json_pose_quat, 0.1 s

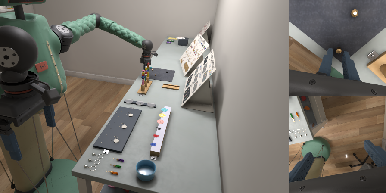R 507 -538 1192, 0 0 -100, 0 -100 0, 110. L 517 641 898, -1 0 -100, 49 -87 0, 21. Base. Camera 834 -859 1526, -18 86 -48, 97 23 4
{"right": {"position": [0.507, -0.538, 1.192], "rotation": [0.000, -1.000, 0.000, 0.001], "gripper": 0.110}, "left": {"position": [0.517, 0.641, 0.898], "rotation": [0.000, 0.967, 0.254, -0.005], "gripper": 0.021}, "base": [0.000, 0.000, 0.000]}

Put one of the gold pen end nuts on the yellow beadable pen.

{"right": {"position": [0.508, -0.538, 1.192]}, "left": {"position": [0.518, 0.641, 0.898]}}
